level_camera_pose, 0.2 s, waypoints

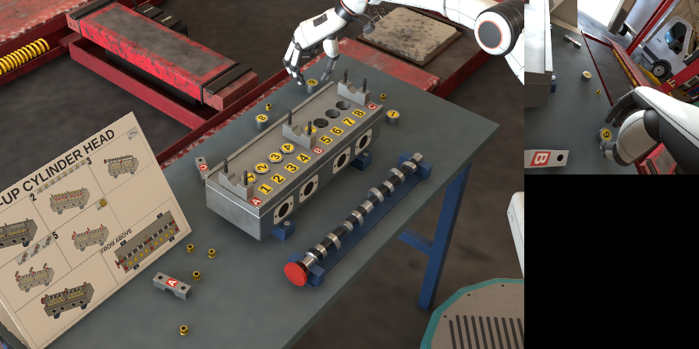R 137 1133 1599, -1 100 -1, -100 -1 -7, 40, tips 21 36 176, 34 96 178, 9 98 178, -14 57 94, -30 55 84. Base. Camera 1178, 0 68 73, 100 0 0
R534783650499600499400499493040t500500500i500500500m500500500r500500500l500500500 B500500500

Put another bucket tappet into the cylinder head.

R534786650499600500400499493034t500502500i500496500m500495500
